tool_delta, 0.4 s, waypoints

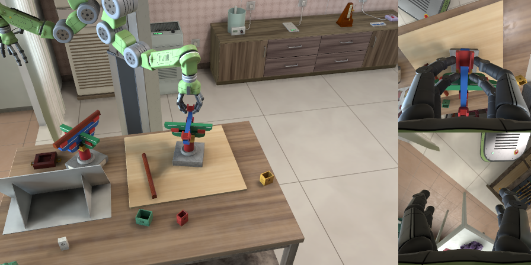R -963 921 1715, 0 100 0, 80 0 -60, 126, tips 18 -74 147, 18 74 147, -18 74 147, -18 -74 147. L -37 931 1280, 1 100 0, 100 -1 -9, 29, tips 18 22 147, 18 -22 147, -18 -18 146, -18 17 145. Base. Camera 1937, 0 64 77, 100 0 0

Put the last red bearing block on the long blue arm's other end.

Ri500500500m500500500 L499501501500500500502t500501500i500499500m500499500r500502501 B500500500
